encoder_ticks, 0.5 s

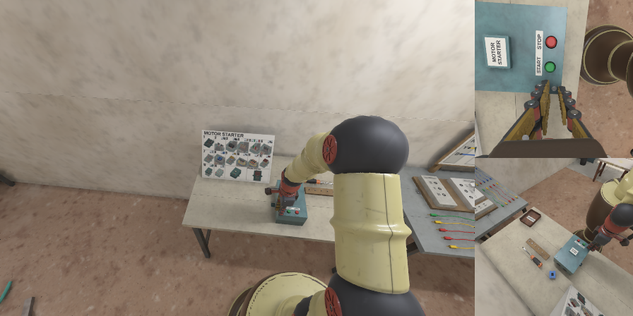R joints 7 6 40 108 0 25 88, 458 -50 124, -1 0 -100, -100 8 1, 15. Torso joints 262. Base. Camera 56 186 972, 66 -4 -75, -6 -100 0
2125,2118,2507,3279,2047,2337,3047,15,262,0,0,2048

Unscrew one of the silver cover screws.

2127,2124,2507,3270,2040,2339,3742,15,262,0,0,2048
